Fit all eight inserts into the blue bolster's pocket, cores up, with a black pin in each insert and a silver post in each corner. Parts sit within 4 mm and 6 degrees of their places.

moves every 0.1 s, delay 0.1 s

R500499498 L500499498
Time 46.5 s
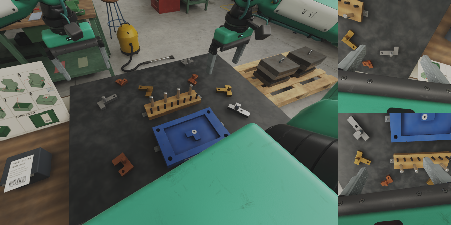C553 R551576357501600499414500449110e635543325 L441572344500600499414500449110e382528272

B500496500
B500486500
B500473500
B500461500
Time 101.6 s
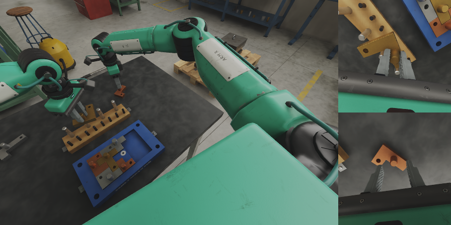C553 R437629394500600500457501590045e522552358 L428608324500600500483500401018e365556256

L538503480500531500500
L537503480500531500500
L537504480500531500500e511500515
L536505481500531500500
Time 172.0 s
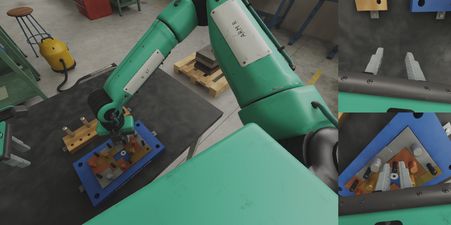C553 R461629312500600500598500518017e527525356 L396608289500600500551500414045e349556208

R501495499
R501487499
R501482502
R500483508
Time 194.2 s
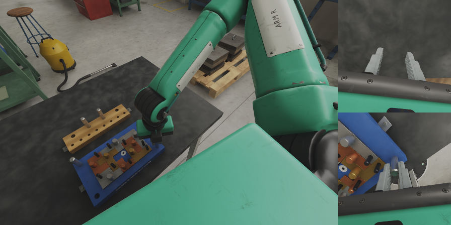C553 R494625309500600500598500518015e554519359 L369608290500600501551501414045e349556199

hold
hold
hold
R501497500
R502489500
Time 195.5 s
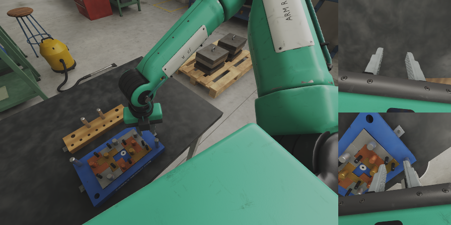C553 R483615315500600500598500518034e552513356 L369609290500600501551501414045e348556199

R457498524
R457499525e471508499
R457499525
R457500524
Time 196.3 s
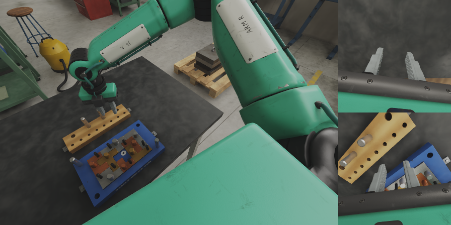C553 R443615337500600499598500518034e527523355 L369608290500600501551501414045e349556198

R473505517
R482507511
R489508507
R495504503
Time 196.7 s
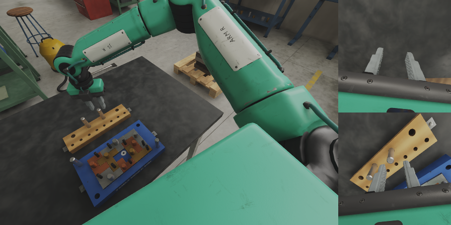C553 R431617344500600500598500518034e518529353 L370608290500600501551501414045e349556198

hold
hold
R502499500
R502500500
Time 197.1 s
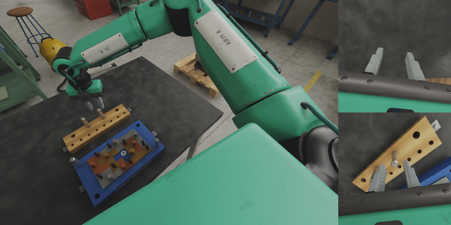C553 R429619345500600500598500519034e516530353 L369608290500600501551501414045e349556199

R501505500
R501510500
R501512500
R501512500500500500492
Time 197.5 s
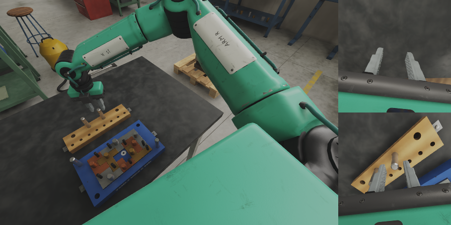C553 R429622345500600500598500518034e516531353 L369608290500600501551501414045e349556198

R502510500
R502507499
R501504499
hold
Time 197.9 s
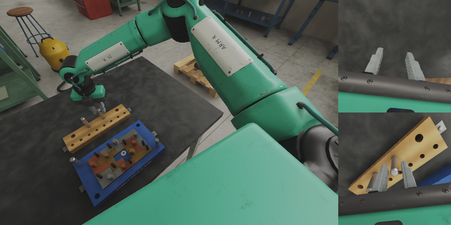C553 R429626345500600500598500518026e515534354 L369608290500600501551501414045e349556198

hold
R502499499500500500474
hold
hold
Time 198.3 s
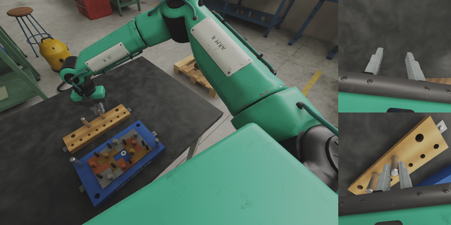C553 R429626345500600500598500518016e515534354 L369608290500600501551501414045e349556198

R501499500
R501497500
R501487500
R502477499e503487498
R506476498e506486499
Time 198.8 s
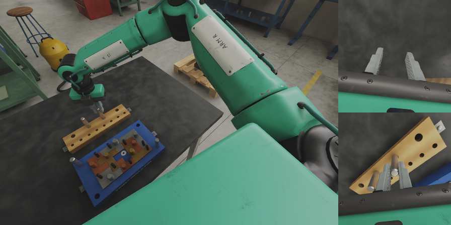C553 R429623345500600500598500518015e515533353 L370608290500600501551501414045e349556198

R512480497e510488501
R524485494
R536489490
R545492488
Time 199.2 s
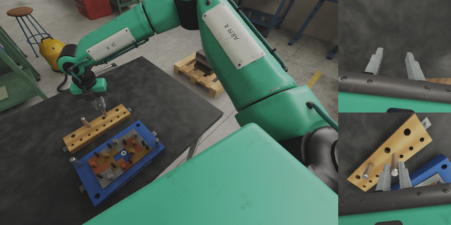C553 R436615343500600500598500518015e521526354 L370608290500600501551501414045e349556198

R550494487500500500500
R550497487
R547499487
R541501488e529493502
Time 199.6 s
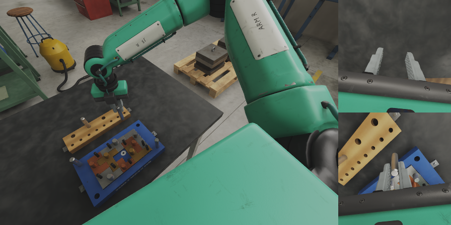C553 R457614338499600500598501518015e538520357 L369608290500600501551501414045e349556198

R534504491
R524507494
R515509496
R508505497
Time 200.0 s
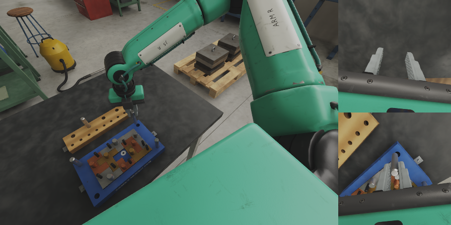C553 R470616334500600500598500519015e549518358 L369608290500600501551501414045e348556198

R503501499
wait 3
R501500499
R501502499
R501503500
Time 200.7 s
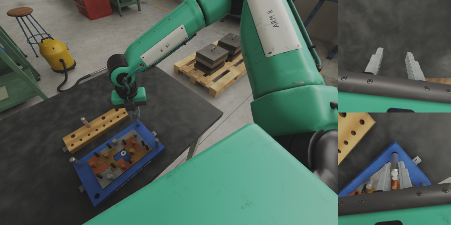C553 R471618334500600500598500518015e550519358 L369608290500600501551501414045e349556198

R501503500
R501503499
R501503499
R502503500
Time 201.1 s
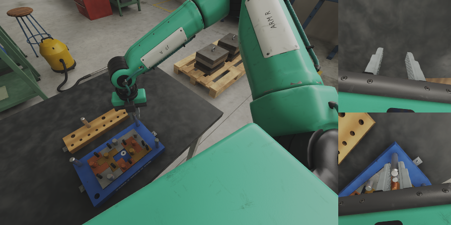C553 R471620334500600500598500518015e549520359 L369608290500600501551501414045e349556198

R502503500
R501504500
R501504499
R501503499
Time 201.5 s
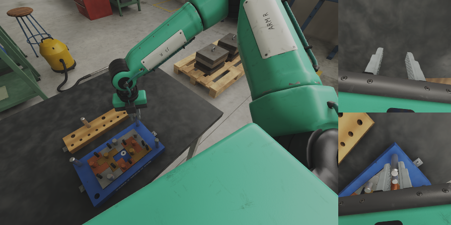C553 R471622334500600500598500518015e549521359 L369608290500600501551501414045e349556198

R501503500
R501504500
R501504499
R501503499
